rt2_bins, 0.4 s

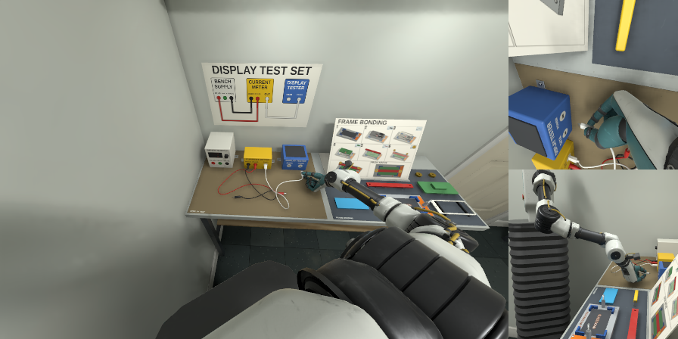R 433 -520 44, 91 39 -16, -10 -18 -98, 0, tips 16 38 125, 16 54 125, 6 46 62, -10 43 55, -22 43 50. Base. Head -28 48. Camera 59 -43 704, 59 -31 -74, -46 -89 0

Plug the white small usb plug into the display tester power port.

0 142 119 124 157 126 132 255 128 128 128 128 128 128 128 128 128 128 128 128 128 128 128 128 128 128 128 128
